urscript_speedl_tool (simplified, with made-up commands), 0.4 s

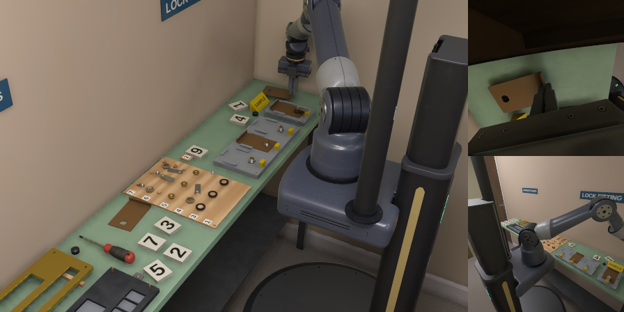R 233 987 1859, 0 100 -1, 94 0 -34, 2. Base. Camera 1008, 1 57 82, 100 -2 0

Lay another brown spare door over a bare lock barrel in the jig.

speedl(in_tool([-0.016, -0.002, -0.094, 0.00, 0.00, -0.11]), a=5)
rq_move(255)
set_base([0.000, 0.000, 0.000])
